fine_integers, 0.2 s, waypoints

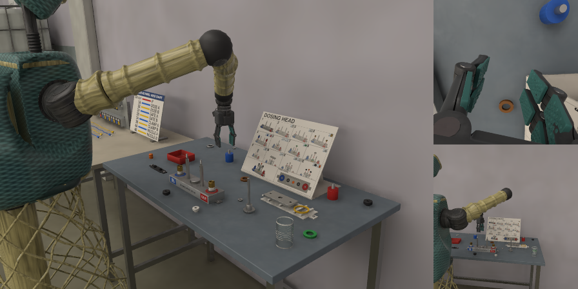R 745 -236 145, -1 0 -100, 92 -39 -1, 55. Base. Camera -377 -1515 668, 61 73 -30, 76 -65 -4
74462,-23608,14483,-26149,-17327,209,5519,0,0,0

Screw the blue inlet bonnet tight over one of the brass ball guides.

82208,-17876,12488,-22346,-22060,46,5519,1,2,1
